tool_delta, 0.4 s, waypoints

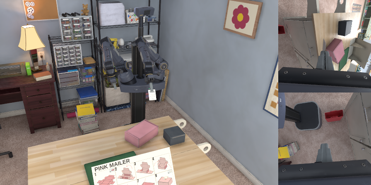R -196 917 1868, 18 97 17, 21 13 -97, 0. L 112 916 1822, 14 71 -69, 13 -71 -69, 0. Base. Camera 1120, 0 46 89, 100 -1 0

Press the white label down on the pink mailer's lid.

R501500500500500500501 L501500500500500500499 B508373566
